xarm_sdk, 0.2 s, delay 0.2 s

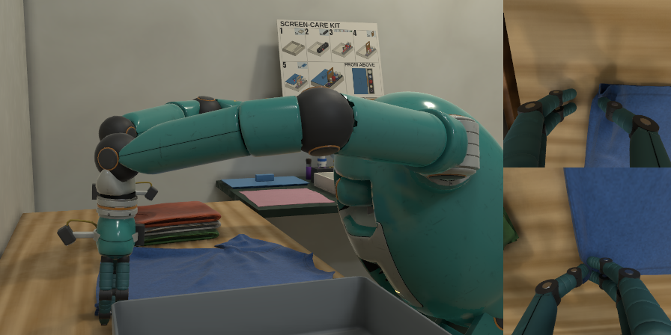R 649 -76 31, 6 0 -100, 6 100 1, 0, tips 0 -5 146, 12 8 147, -12 7 147. L 670 218 21, 8 0 -100, -6 -100 -1, 30, tips 0 24 145, 12 -23 146, -12 -23 147. Base. Camera 711 1057 357, -30 -94 -14, -95 30 0
right.set_servo_cartesian([648.6, -76.4, 31.2, 179.5, 3.4, 176.5])
right.set_gripper_position(0)
right.move_thumb(0.0, -5.1, 146.2)
right.move_index(11.5, 7.7, 147.0)
right.move_middle(-11.5, 6.6, 146.6)
left.set_servo_cartesian([670.4, 217.6, 20.6, -179.7, -4.4, -3.5])
left.set_gripper_position(205)
left.move_thumb(0.0, 24.3, 145.1)
left.move_index(11.5, -23.4, 146.5)
left.move_middle(-11.5, -23.1, 146.7)
base.move(0.0, 0.0, 0.0)

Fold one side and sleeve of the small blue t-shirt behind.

right.set_servo_cartesian([648.4, -76.4, 31.5, 179.5, 3.5, 176.5])
right.move_thumb(0.0, 13.3, 136.1)
right.move_index(11.5, -6.9, 140.3)
right.move_middle(-11.5, -6.7, 140.2)
left.set_servo_cartesian([668.6, 221.7, 37.5, -179.7, -4.4, -3.5])
left.set_gripper_position(208)
left.move_thumb(0.0, 24.9, 145.0)
left.move_index(11.5, -24.1, 146.1)
left.move_middle(-11.5, -23.4, 146.8)
base.move(0.0, 0.2, 0.0)
